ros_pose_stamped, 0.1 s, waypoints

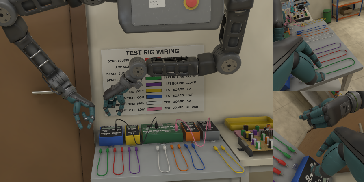R 239 206 158, 25 0 -97, 0 100 0, 14, tips 15 26 124, 15 67 125, 7 43 74, -10 40 66. L 149 321 139, -41 0 -91, -1 100 0, 6, tips 15 -32 124, 16 -62 126, 6 -43 74, -10 -40 66. Base. Camera -1296 153 610, 97 -3 -23, -4 -100 -4
right_pose: {position: {x: 0.2392, y: 0.2065, z: 0.1582}, orientation: {x: 0.002, y: 0.992, z: 0.002, w: 0.124}}
right_gripper: {position: 0.0141}
right_thumb: {thumb_x: 0.0148, thumb_y: 0.0262, thumb_z: 0.1242}
right_index: {index_x: 0.0147, index_y: 0.0673, index_z: 0.1253}
right_middle: {middle_x: 0.0067, middle_y: 0.0433, middle_z: 0.0737}
right_ring: {ring_x: -0.0099, ring_y: 0.0398, ring_z: 0.0660}
left_pose: {position: {x: 0.1488, y: 0.3208, z: 0.1394}, orientation: {x: 0.003, y: -0.977, z: 0.001, w: 0.211}}
left_gripper: {position: 0.0060}
left_thumb: {thumb_x: 0.0148, thumb_y: -0.0316, thumb_z: 0.1242}
left_index: {index_x: 0.0157, index_y: -0.0618, index_z: 0.1258}
left_middle: {middle_x: 0.0063, middle_y: -0.0434, middle_z: 0.0744}
left_ring: {ring_x: -0.0098, ring_y: -0.0401, ring_z: 0.0655}
base: {forward: 0.0000, left: 0.0000, turn_left: 0.000}

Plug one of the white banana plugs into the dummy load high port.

right_pose: {position: {x: 0.2017, y: 0.2105, z: 0.1627}, orientation: {x: 0.001, y: 0.987, z: -0.001, w: 0.164}}
right_gripper: {position: 0.0146}
right_thumb: {thumb_x: 0.0149, thumb_y: 0.0266, thumb_z: 0.1241}
right_index: {index_x: 0.0151, index_y: 0.0676, index_z: 0.1252}
right_middle: {middle_x: 0.0066, middle_y: 0.0435, middle_z: 0.0736}
right_ring: {ring_x: -0.0100, ring_y: 0.0400, ring_z: 0.0655}
left_pose: {position: {x: 0.1481, y: 0.3201, z: 0.1394}, orientation: {x: 0.003, y: -0.977, z: 0.001, w: 0.211}}
left_gripper: {position: 0.0067}
left_thumb: {thumb_x: 0.0146, thumb_y: -0.0317, thumb_z: 0.1242}
left_index: {index_x: 0.0158, index_y: -0.0609, index_z: 0.1258}
left_middle: {middle_x: 0.0063, middle_y: -0.0437, middle_z: 0.0728}
left_ring: {ring_x: -0.0099, ring_y: -0.0404, ring_z: 0.0653}
